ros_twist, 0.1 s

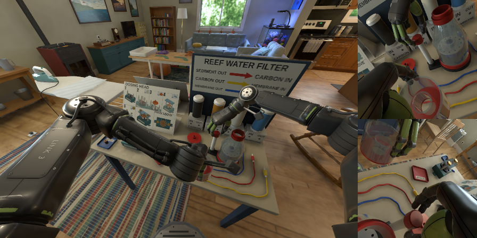R 499 -205 175, 1 0 -100, -17 99 0, 40, tips 15 19 124, 24 74 125, 6 74 125, -10 41 66, -21 39 60. L 327 -101 179, -3 -16 -99, -97 24 -1, 84, tips 15 1 124, 24 -98 126, 6 -98 125, -10 -43 56, -22 -42 51. Base. Head 0 42. Camera 96 -13 626, 75 1 -66, 0 -100 -1

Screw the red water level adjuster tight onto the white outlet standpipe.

right_twist: {linear: {x: 0.000, y: 0.005, z: -0.001}, angular: {x: -0.01, y: 0.00, z: 1.76}}
right_gripper: {position: 0.040}
right_thumb: {thumb_x: 0.000, thumb_y: 0.000, thumb_z: 0.000}
right_index: {index_x: 0.000, index_y: 0.000, index_z: 0.000}
right_middle: {middle_x: 0.000, middle_y: 0.000, middle_z: 0.000}
right_ring: {ring_x: 0.000, ring_y: 0.000, ring_z: 0.000}
right_little: {little_x: 0.000, little_y: 0.000, little_z: 0.000}
left_twist: {linear: {x: 0.000, y: 0.000, z: 0.000}, angular: {x: 0.00, y: 0.00, z: 0.00}}
left_gripper: {position: 0.069}
left_thumb: {thumb_x: 0.000, thumb_y: 0.000, thumb_z: 0.000}
left_index: {index_x: 0.000, index_y: 0.000, index_z: 0.000}
left_middle: {middle_x: 0.000, middle_y: 0.000, middle_z: 0.000}
left_ring: {ring_x: 0.000, ring_y: 0.000, ring_z: 0.000}
left_little: {little_x: 0.000, little_y: 0.000, little_z: 0.000}
cmd_vel: {linear: {x: 0.000, y: 0.000}, angular: {z: 0.00}}
head: {pan: 0.00, tilt: 0.00}
